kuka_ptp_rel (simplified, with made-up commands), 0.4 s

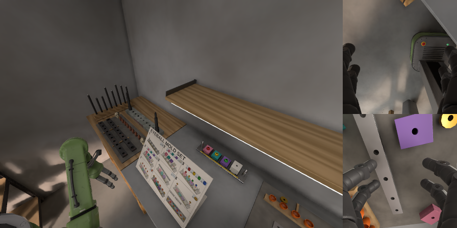R joints 79 -34 85 59 125 143 -82, 149 -549 77, 1 0 -100, -60 80 0, 66, tips 18 -41 146, 18 41 146, -18 42 146, -18 -42 147. L joints 32 -38 93 63 75 -165 133, 369 379 137, 0 0 -100, 0 -100 0, 126, tips 18 74 147, 18 -74 147, -18 -74 147, -18 74 147. Torso joints 739. Base. Camera 118 6 751, 80 6 -59, 7 -100 0

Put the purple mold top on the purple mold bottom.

R: PTP_REL {A1 8.64, A2 0.77, A3 1.68, A4 -3.89, A5 2.43, A6 -3.37, A7 -16.05}
R: GRIP(66.2)
L: PTP_REL {A1 0.01, A2 0.07, A3 -0.04, A4 -0.04, A5 0.00, A6 0.00, A7 -0.02}
